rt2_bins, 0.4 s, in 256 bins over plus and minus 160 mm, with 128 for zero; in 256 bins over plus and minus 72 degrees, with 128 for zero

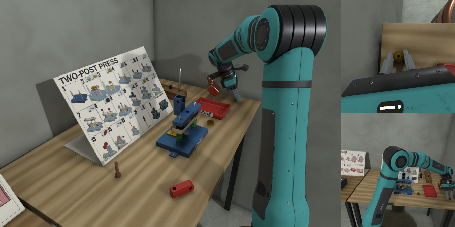R 173 -687 19, -50 0 -87, 0 100 0, 28. Camera 245 383 530, 20 -84 -51, -97 -24 1

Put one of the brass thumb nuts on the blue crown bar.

0 132 132 136 128 101 128 211
